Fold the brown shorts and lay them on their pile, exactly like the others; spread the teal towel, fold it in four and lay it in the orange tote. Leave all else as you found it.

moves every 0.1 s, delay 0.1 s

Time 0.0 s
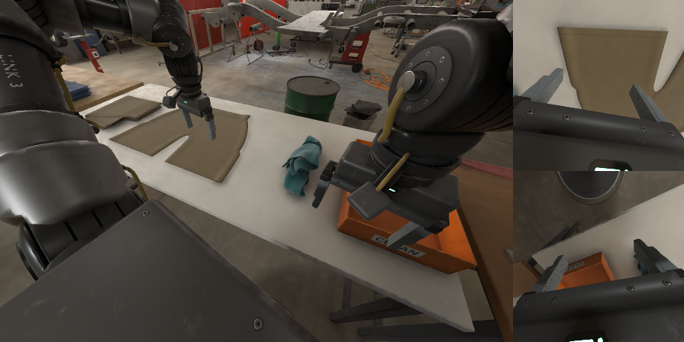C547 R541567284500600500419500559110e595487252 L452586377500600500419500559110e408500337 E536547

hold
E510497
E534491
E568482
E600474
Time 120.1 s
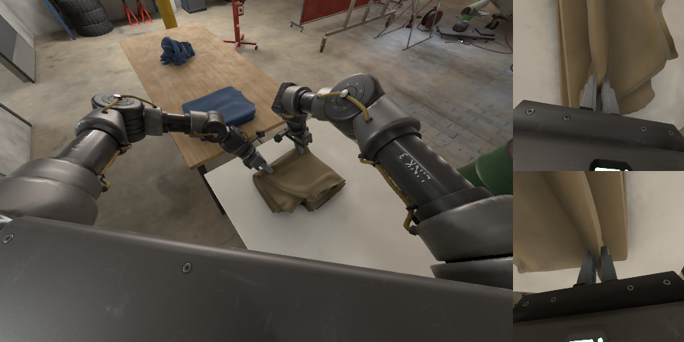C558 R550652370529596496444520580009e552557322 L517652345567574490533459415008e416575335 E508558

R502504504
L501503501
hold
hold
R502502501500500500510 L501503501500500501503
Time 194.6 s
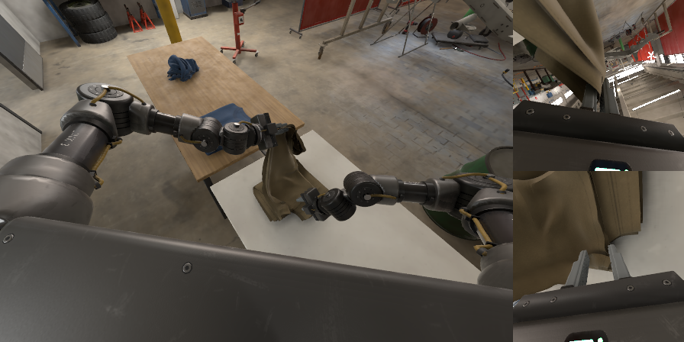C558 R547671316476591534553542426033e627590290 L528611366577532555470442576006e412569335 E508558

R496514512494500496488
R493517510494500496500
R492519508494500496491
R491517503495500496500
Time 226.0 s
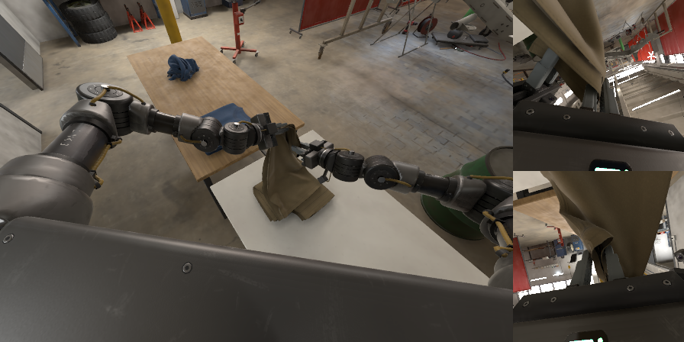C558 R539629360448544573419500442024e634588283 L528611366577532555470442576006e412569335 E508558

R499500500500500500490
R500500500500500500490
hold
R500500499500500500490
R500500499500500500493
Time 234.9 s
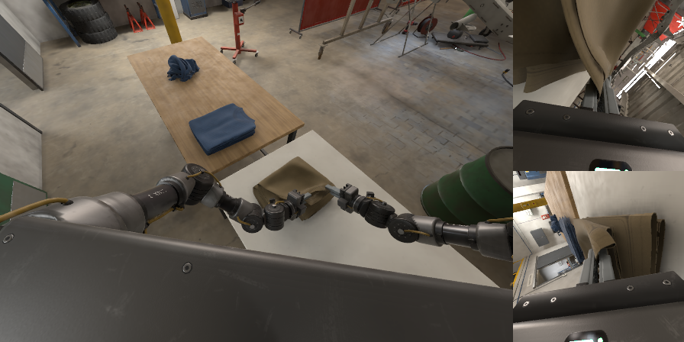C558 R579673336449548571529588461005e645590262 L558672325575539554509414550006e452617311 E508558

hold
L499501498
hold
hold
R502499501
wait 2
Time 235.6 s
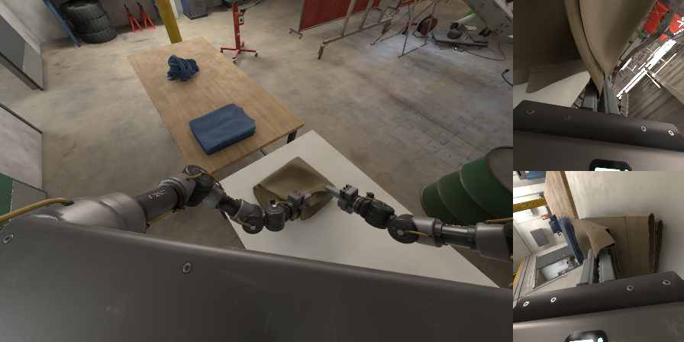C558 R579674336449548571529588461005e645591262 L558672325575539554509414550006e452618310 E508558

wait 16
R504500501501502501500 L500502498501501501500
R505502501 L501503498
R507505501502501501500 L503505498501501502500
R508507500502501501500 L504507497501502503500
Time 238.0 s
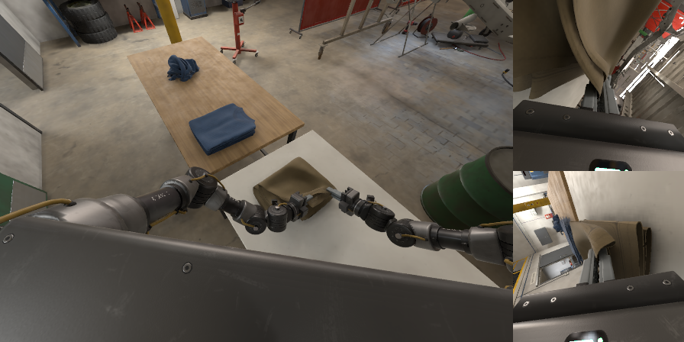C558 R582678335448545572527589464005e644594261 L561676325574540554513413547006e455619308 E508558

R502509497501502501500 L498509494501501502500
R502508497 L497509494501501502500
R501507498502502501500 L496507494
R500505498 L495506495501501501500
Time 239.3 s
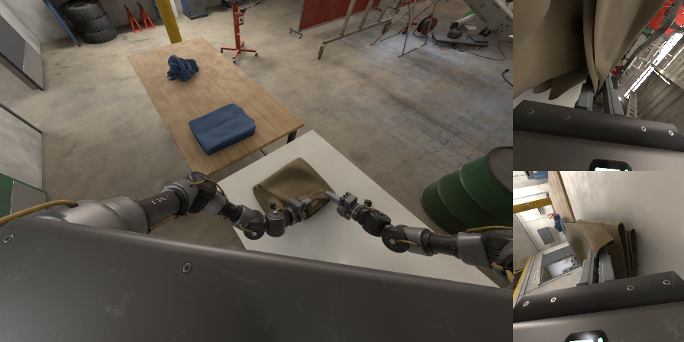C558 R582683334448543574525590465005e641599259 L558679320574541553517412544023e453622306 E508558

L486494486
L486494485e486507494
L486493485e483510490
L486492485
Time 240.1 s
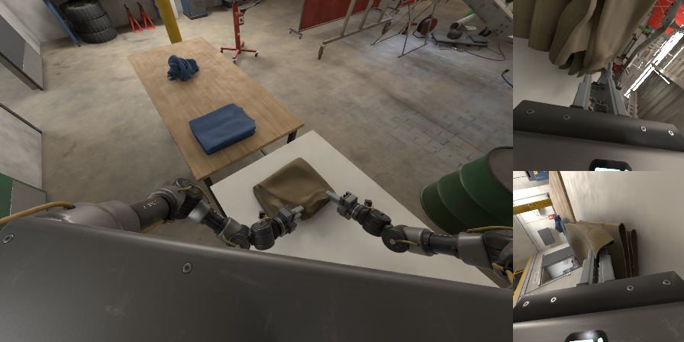C558 R582682334448543574525590465005e642599260 L547673309574541553517412545026e442626302 E508558

L492485489500500500504e489508489
L492483489
L493482489501500499504
L495481490
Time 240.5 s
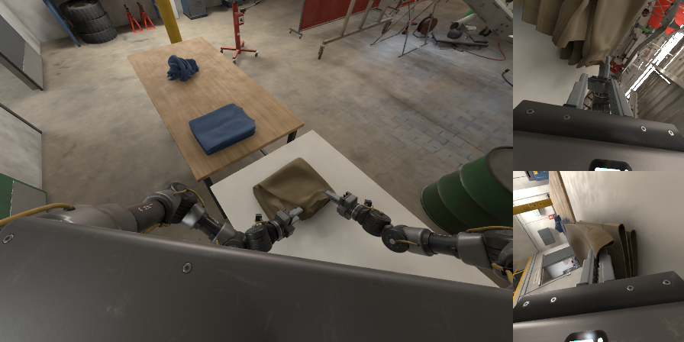C558 R582683334448543574525590465005e642599260 L543667304574542553518412545034e438628300 E508558

L496481490
L498483493
L499487495
L499493497
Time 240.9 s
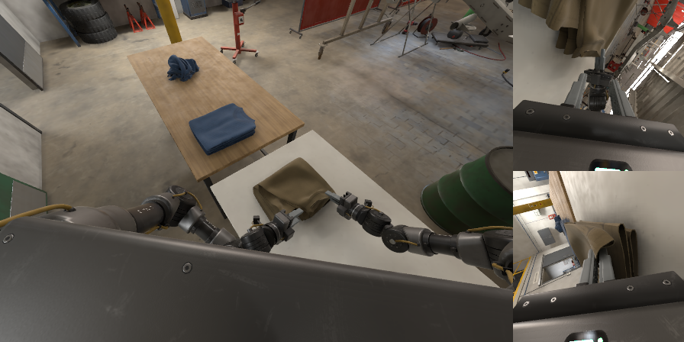C558 R582683334448543574525590465005e641599259 L542659300574541553517412544038e437629298 E508558

L499497499500500500503
L500500500
hold
hold
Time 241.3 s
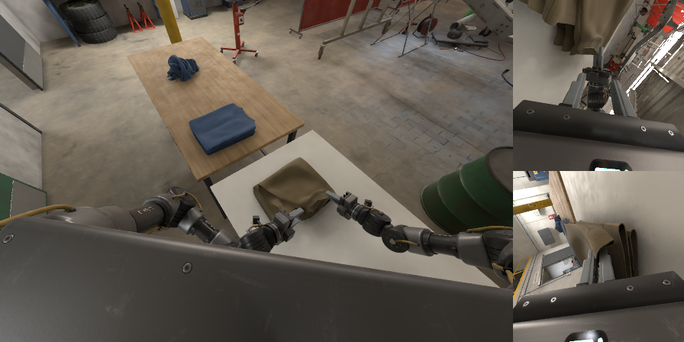C558 R582682334448543574525590465005e642599260 L541657300574541553517412544041e437629297 E508558

hold
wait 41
R503497500500500500515
R507494499
R515494497
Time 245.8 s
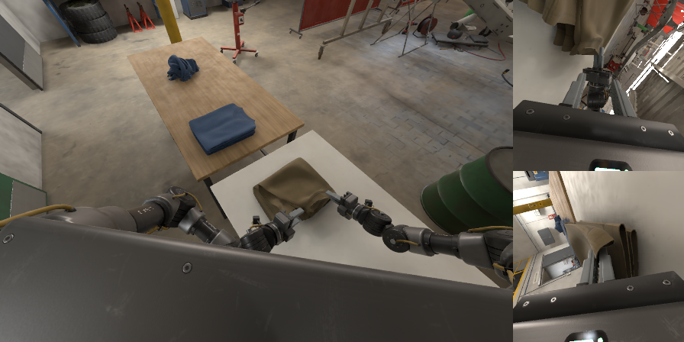C558 R583682334448543574525590465013e642599259 L542658300574541553517412544041e438629297 E508558

R522497495
R526497492
R525495489500500500505e509489491
R520491485
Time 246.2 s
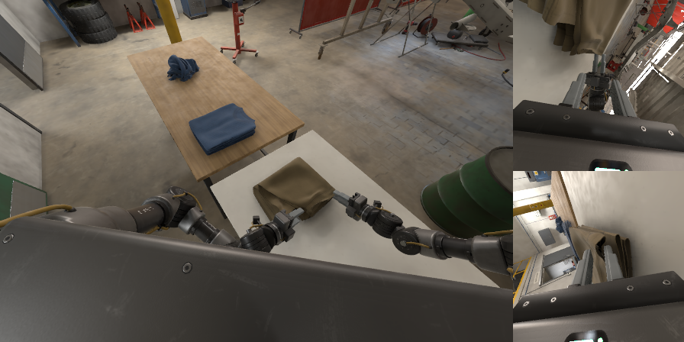C558 R591680331448543574525590465025e645596256 L542658300574541553517412544041e437629297 E508558

R515487483500500500505
R511483483
R510479487500500500508
R505479492497500498500
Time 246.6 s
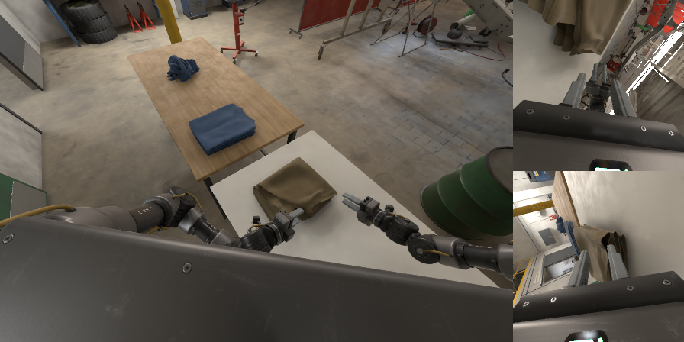C558 R597675325448543574525590465037e650590251 L542658300574541553517412544041e437629297 E508558

R500481495493500495506
R496481496491500493500
R494481494491500493508
R492481492491500494500
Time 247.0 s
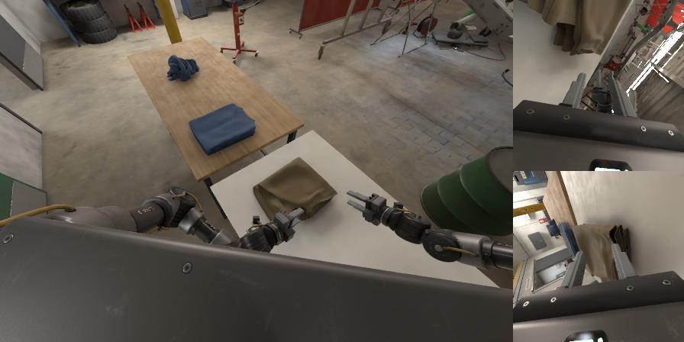C558 R597667323452553570531585457051e655580248 L542658300574541553517412544041e437629297 E508558

R490480491490500494507
R489480490490499494500
R487479488491499494508
R485478487491500493500
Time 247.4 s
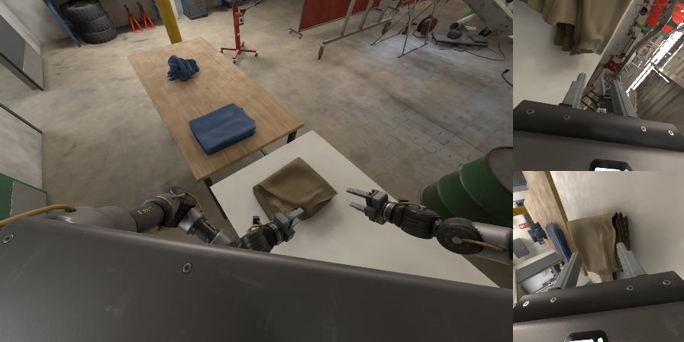C558 R594659319457566562538575447066e658571245 L542658300574541553517412544041e437629297 E508558

R484478487491500493503
R486481489492500495500
R490486491494500497500
R495493495497500498500
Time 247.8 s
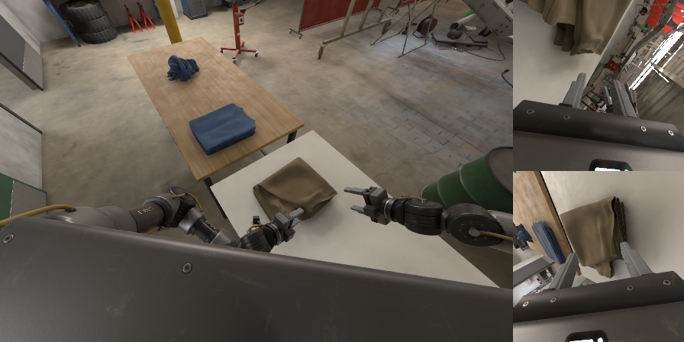C558 R588651314463576554544566439070e659565245 L542658300574541553517412544041e438629297 E508558

hold
hold
hold
R499499503498502500500e499496509 L493497506497498501500
R498497507496505499500e498495516 L485494512493497502504
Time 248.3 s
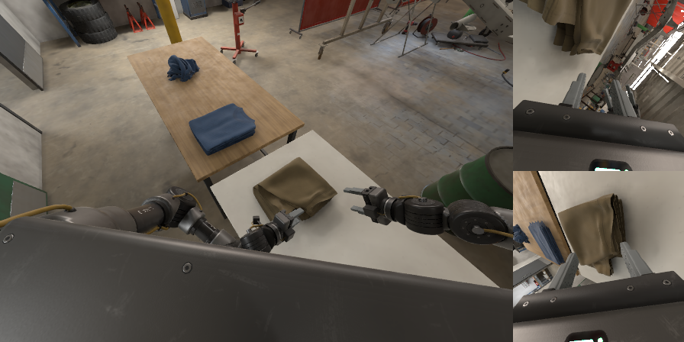C558 R587650313464577553545564438070e659564246 L542658300574541553517412544041e437629297 E508558

R497495512493509499500 L475491521489496503500e478481526
R497494514491512498500 L468489527486495504508e471471535
R497493515491512498500 L466489528485494505500e466462540
R498493514492512497500 L468489526485495504504e465452543
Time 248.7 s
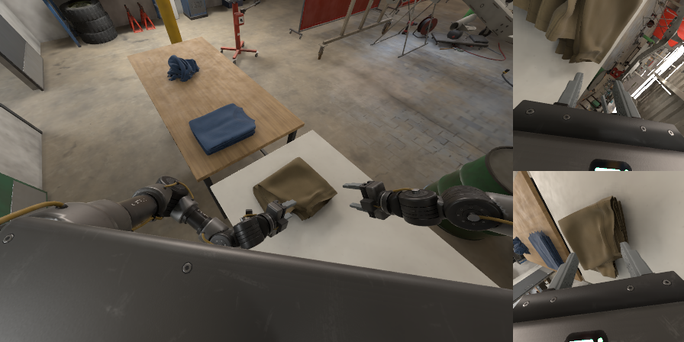C558 R586648317470581550538558428070e657562254 L533655307570551551518419556049e429623306 E508558

R499493512492511498500 L472489522487495504500
R499494510493509498500 L475490519488496504500
R499495509494509498500 L476492518489496504504
R498495510493509498500 L474492520488496504500e492434535
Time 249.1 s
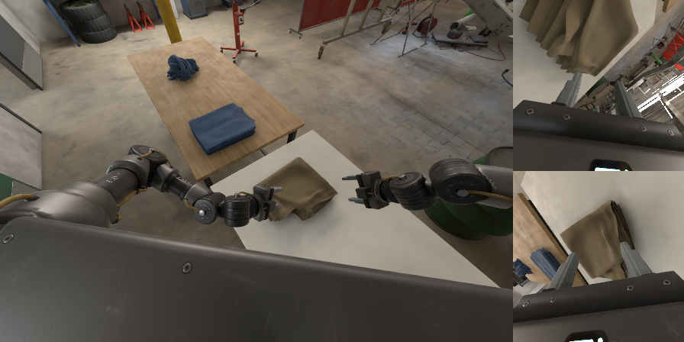C558 R586645322480587545528549417070e653558267 L522650316563563545517432571053e418603322 E508558

R498494511492510498500 L471492521487496504500e496433530
R498493513492511498500 L467491524485495505503e494432525
R498493513491513498500 L464491526484495506500e489436517
R498492513491513498500 L463489527483494506504e483443509
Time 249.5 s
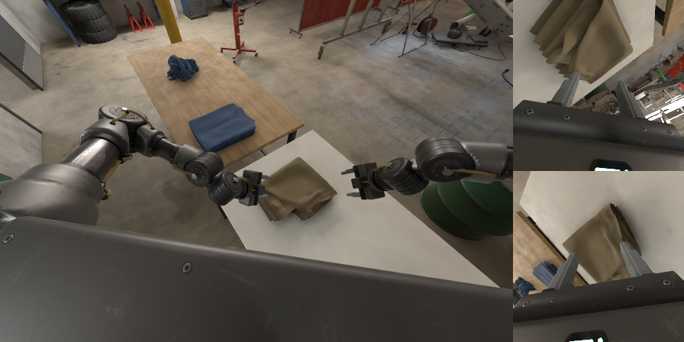C558 R585643326488592538518540410070e647553279 L510646325558572538515445582060e413578333 E508558

R497491513490514497500 L463487527483494506500e478449503
R497491513490514497500 L463487527483494506504
R497491514491513497500 L464487527483494506500
R498493513492512498500 L467488525485494505500
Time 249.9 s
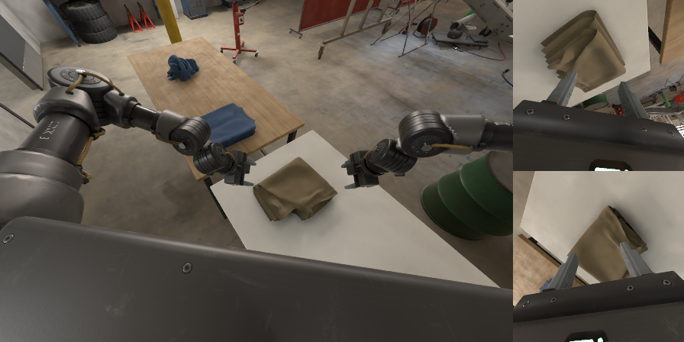C558 R584639332497596527501527404070e637546292 L496641336550583524511466594068e405558334 E508558

R498494510493510498500 L474489519488496504500
R499496507495507499500 L482493513492497503500
L492496506496499501500
hold
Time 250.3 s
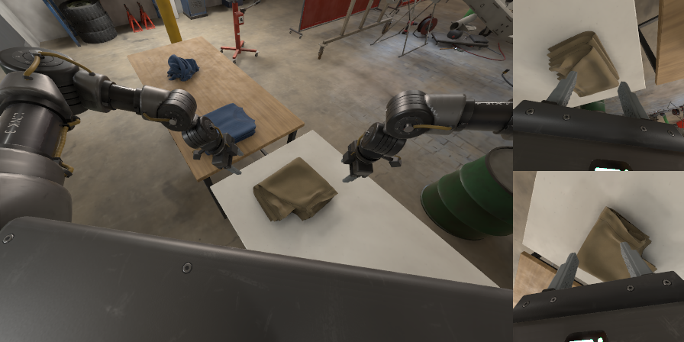C558 R584637336503598517488518402070e631543299 L485637344544589512506483598068e398550332 E508558

hold
hold
hold
hold
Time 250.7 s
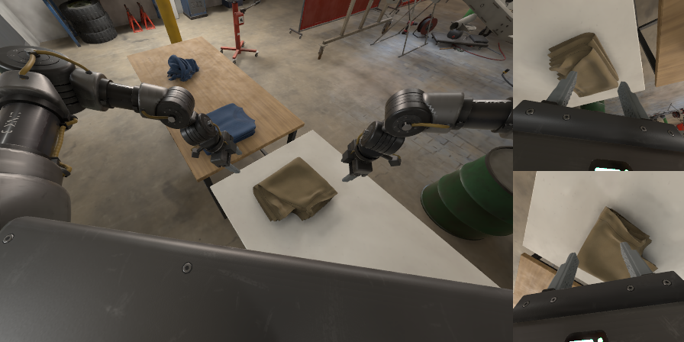C558 R584637336503598517487517402070e630543299 L484636344544589511506485599068e397549332 E508558

B499500500
B495500501
B488500502
B480500506
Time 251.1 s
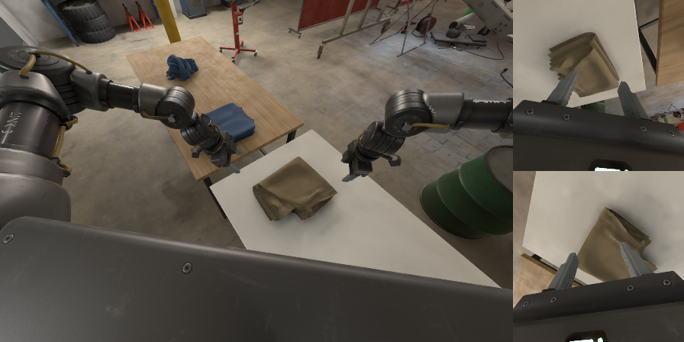C558 R584637336503599517487517402070e630543298 L484637344544589511506485599068e397549331 E508558

R500498497 B473499512
B467499518
B461498520
B455498520
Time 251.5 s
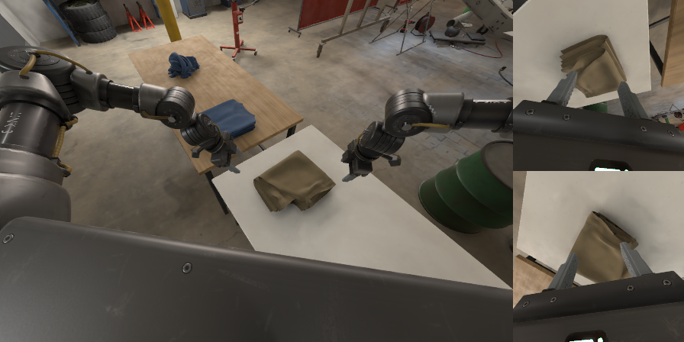C558 R583637336503599517487517402070e630543300 L484637344544589511506485599068e397549334 E508558

L499500500 B449498520
B444497518
R501499497500500500500 B439497519
B436497517
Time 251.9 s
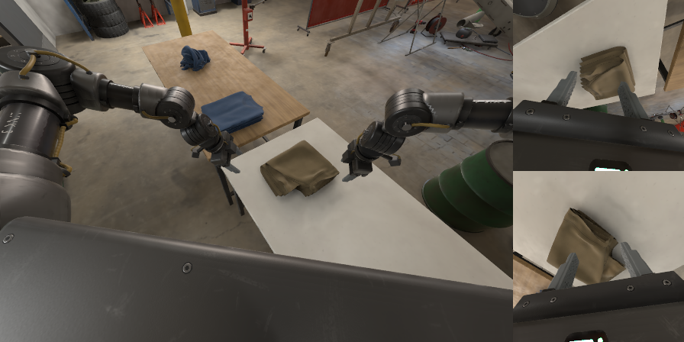C558 R583637336503599517487517402070e631543300 L484637344544589511506485599068e398549335 E508558

B431497515
B429497515
B427497514
B424497513
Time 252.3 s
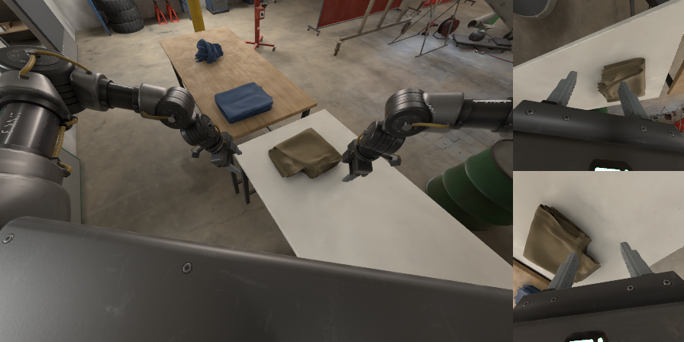C558 R584637336503599517487517402070e631543302 L484637344544589511506485599068e399549336 E508558

B425497512
B425497511
B424498511
B427498510
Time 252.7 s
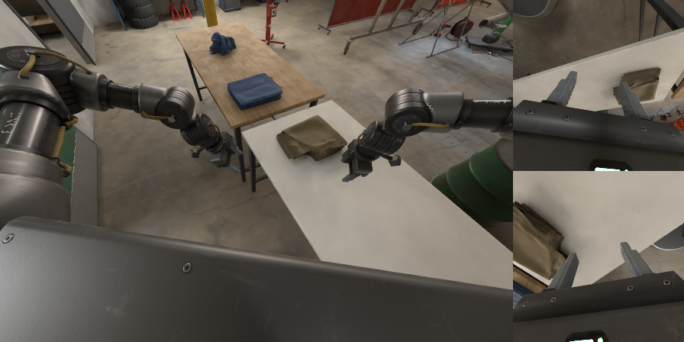C558 R584637336503599517487517402070e631543302 L484637344544589511506484599068e398549336 E508558

B427498510
B431498511
B434498510
B438498509
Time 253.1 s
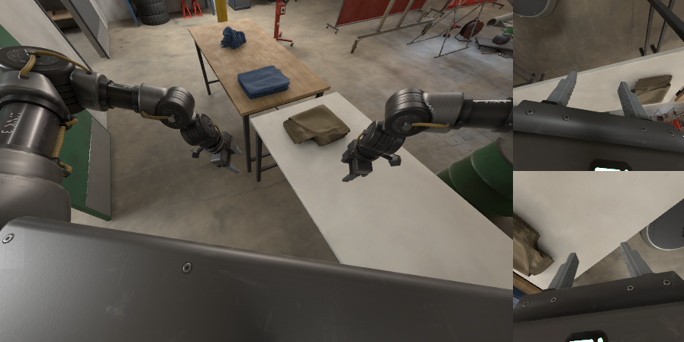C558 R584637336503599517487517402070e631543302 L484637344544589511506484599068e398549336 E508558

B443499507
B447499506
B452499506
B459499505
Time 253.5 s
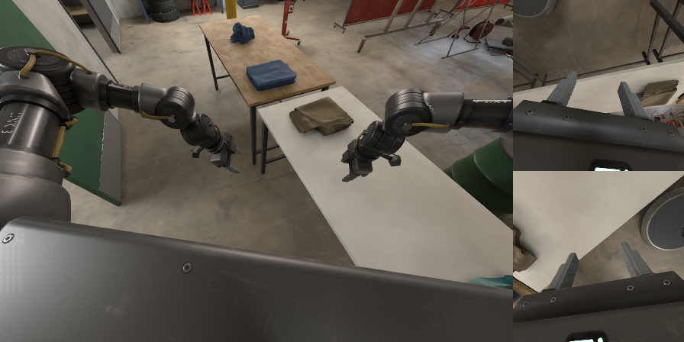C558 R584637336503599517487517402070e631543301 L484637344544589511506484599068e398549335 E508558

B466499502
B472500501
B479500499
B486500498
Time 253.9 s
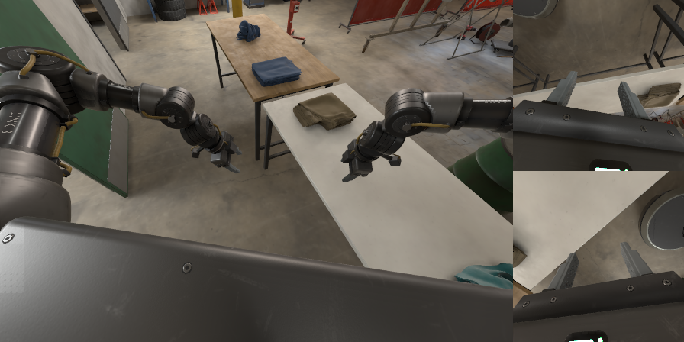C558 R584637336503598517487517402070e631543301 L484636345544589512506484599068e398549333 E508558

B493500499
B498500497
B500500492
B501500484
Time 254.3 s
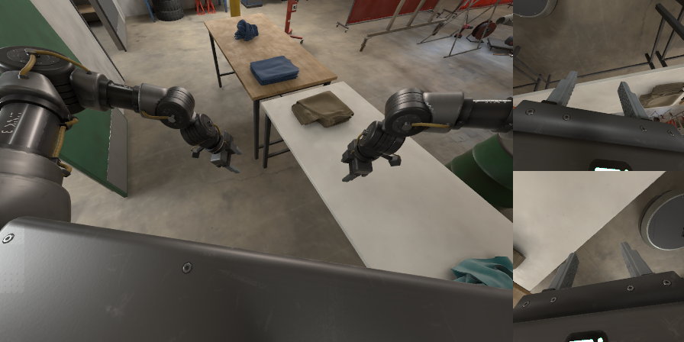C558 R584637336503599517487517402070e630543300 L484637344544589512506484599068e397549332 E508558

B500500474
L502499499 B500500465
R502500498 B500500456
B500500448
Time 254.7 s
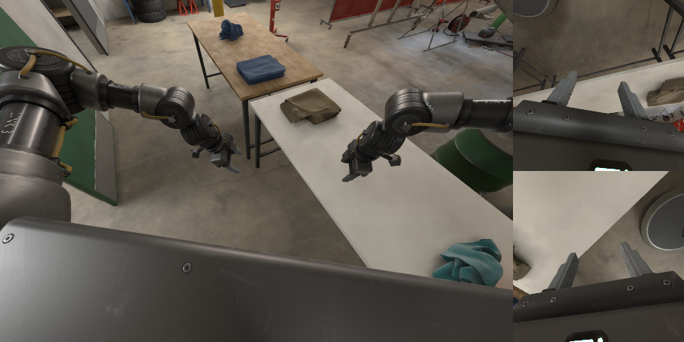C558 R584637336503599517487517402070e631543299 L484637344544589511506485599068e398549331 E508558

R502500500 L501500500 B500500441
B500500434
L501500499 B500500429
B499500424
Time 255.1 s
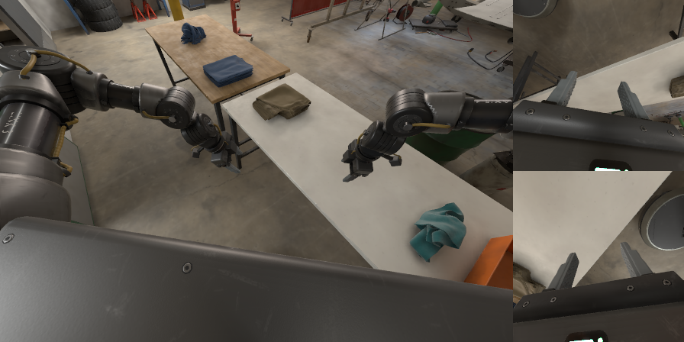C558 R584637336503599517487517402070e629543302 L485637344544589511506485599068e395549329 E508558

B499500420
R501500498 B500500416
B500500416
L500500500 B500500413
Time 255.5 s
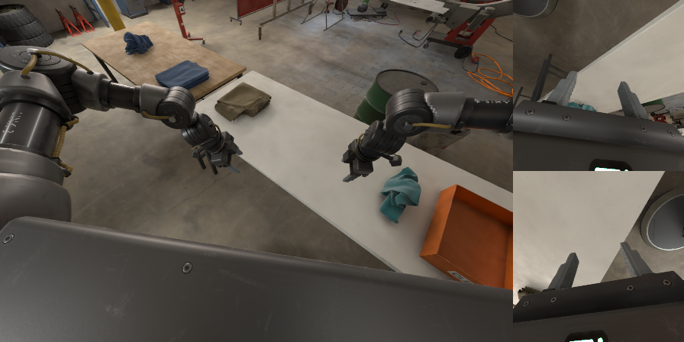C558 R584637336503599517487517402070e628543303 L485637344544589511506485599068e394549329 E508558

B499500414
B499499416
B499499417
B500499420
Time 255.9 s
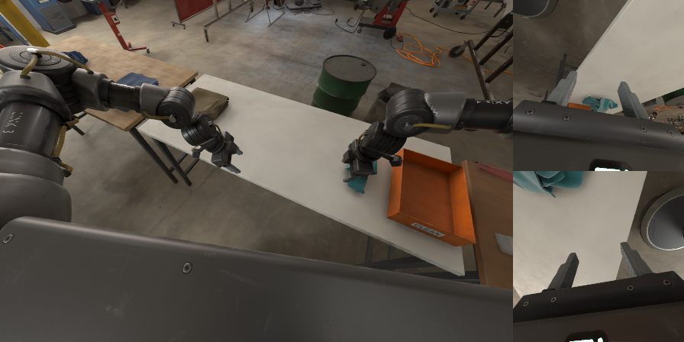C558 R584637336503599517487517402070e628543302 L485637344544589511506485599068e394549328 E508558

B500499425
B500499430
B499499435
R498499500 B499499441
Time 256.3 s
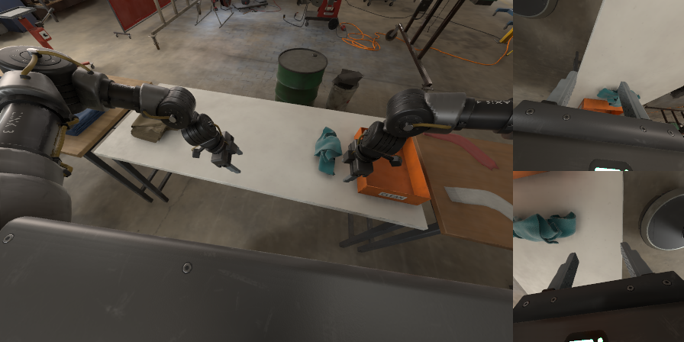C558 R584637336503599517487517402070e629543301 L485637344544589511506485599068e395549329 E508558

B499499448
L499499499 B500499457
B500499465
R499500501 L498500501 B500499474
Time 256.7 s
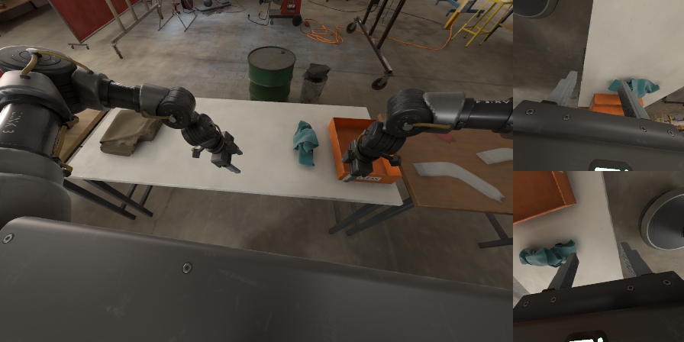C558 R584637336503599517487517402070e629543301 L484636344544589511506485599068e396549331 E508558

B499499483
R498500501 L498500500
B504499499
B513499504
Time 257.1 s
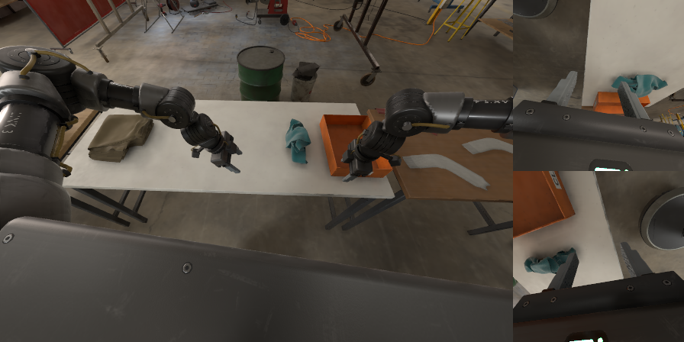C558 R583637336503599517487517402070e630543299 L484637344544589511506485599068e397549332 E508558

B524500509
B535500518
B544501523
R499501504 L498502504 B553501525
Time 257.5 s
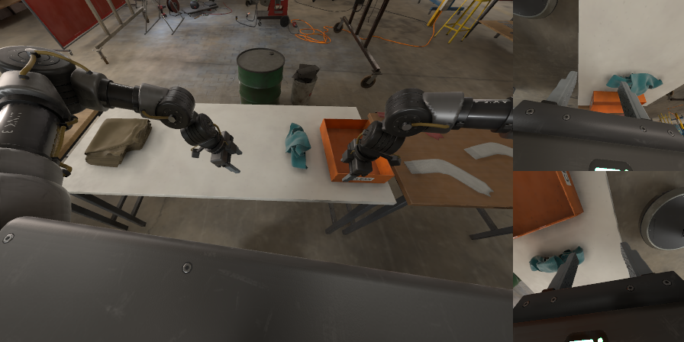C558 R583637337503598517487517402070e630543297 L484636345544589512506484599068e397549331 E508558

R498500502 B559502526
B563502526
B566503527
B567503526
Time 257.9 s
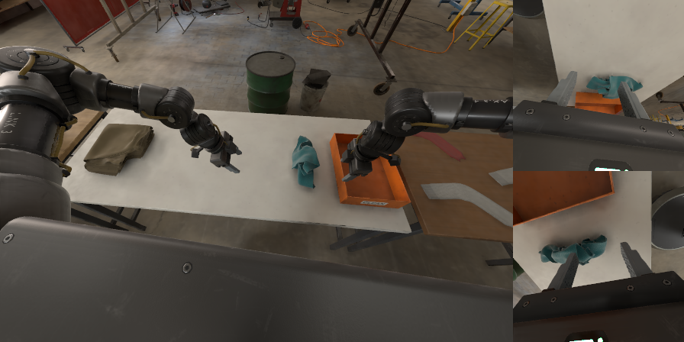C558 R583637336503599517487517402070e630543299 L484637344544589511506484599068e397549332 E508558

B568503525
B565503521
B559503519
L500499498 B553503516
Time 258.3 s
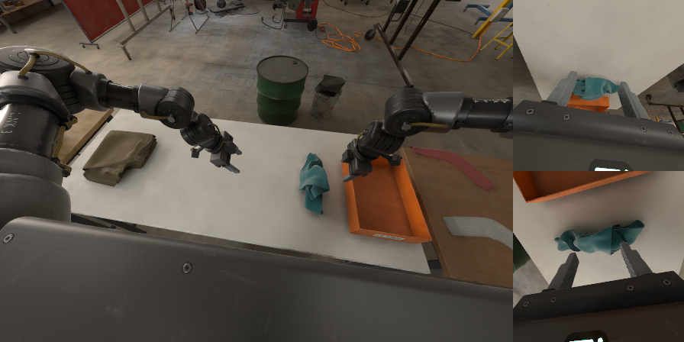C558 R583637336503599517487517402070e630543294 L484637344544589511506485599068e397549328 E508558

B544502511
B534502507
B524502504
B514502502
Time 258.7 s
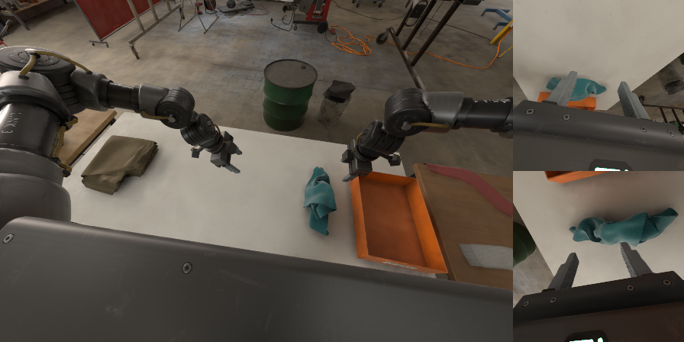C558 R583637336503599516487517402070e630543296 L484637344544589511506485599068e397549330 E508558

hold
hold
hold
hold
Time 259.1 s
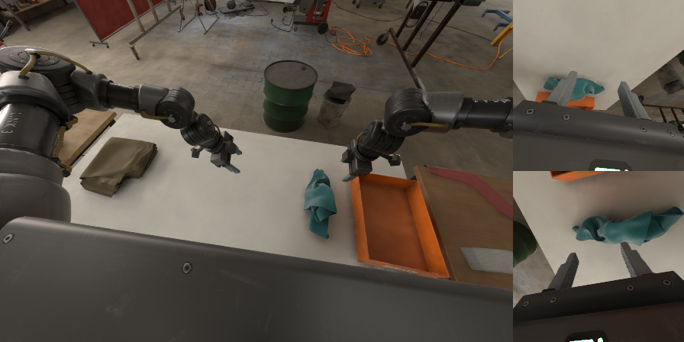C558 R583637336503599517487517402070e630543299 L484637344544589511506485599068e397549332 E508558

hold
hold
B500500500 E492500
E469500
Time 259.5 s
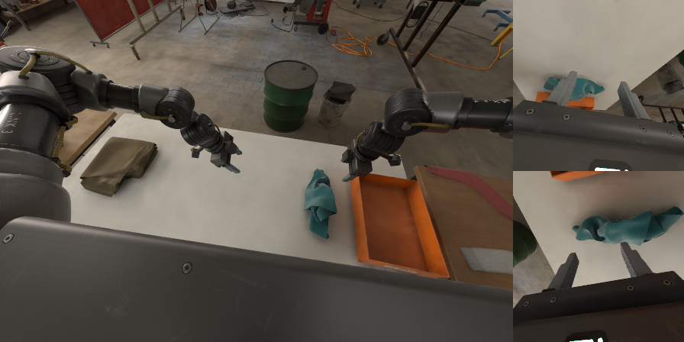C558 R583637336503599517487517402070e630543299 L484637344544589511506485599068e397549331 E508558

E442500
E424500
E429500
E453500
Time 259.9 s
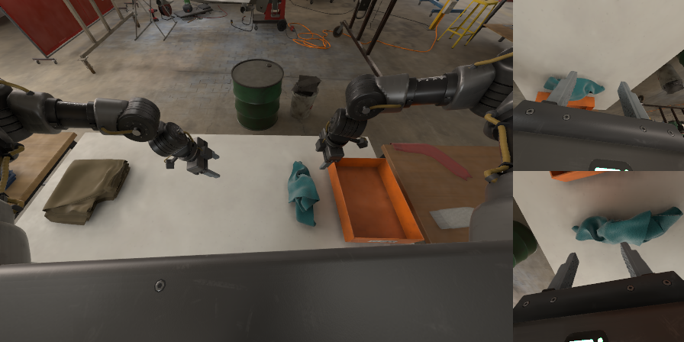C558 R558637352499599517510517402070e612543326 L459637338540589521483485597068e377549306 E495558

hold
hold
hold
hold
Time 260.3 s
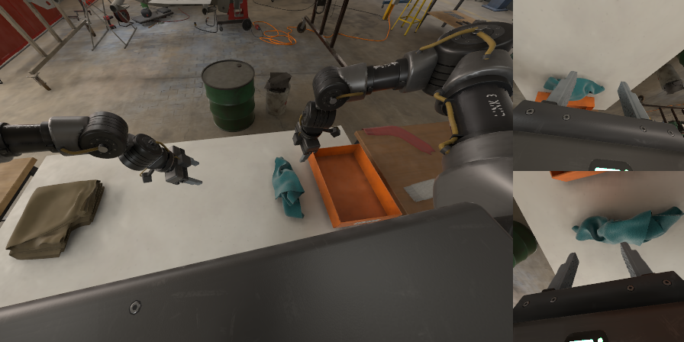C558 R543637358497599517521517404070e600543339 L447637332537589525472485595068e370549290 E488558

hold
hold
L504504499501503502500
L508510499503506504500
L514516498505509507500
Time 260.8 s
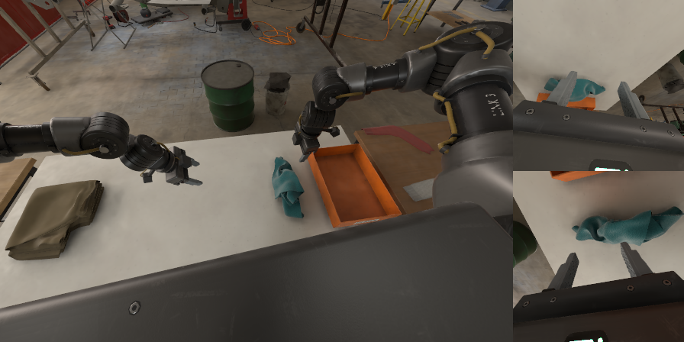C558 R543637358497599517521517404070e600543339 L448638332536590525475483595068e370550291 E488558

L518520498507511509500
L520521498508513510500
L520522498508513510497
L519521498508513510500
